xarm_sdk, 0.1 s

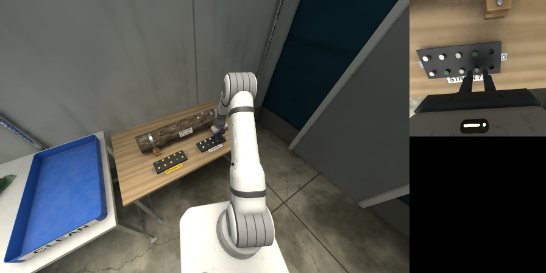R 623 -60 55, 0 0 -100, 36 -93 0, 23. Camera 2 138 793, 66 -11 -75, -16 -99 0
arm.set_servo_cartesian([622.8, -60.5, 54.9, 179.9, -0.3, 21.1])
arm.set_gripper_position(178)

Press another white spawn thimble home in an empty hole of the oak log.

arm.set_servo_cartesian([623.0, -60.0, 50.8, 179.9, -0.3, 21.1])
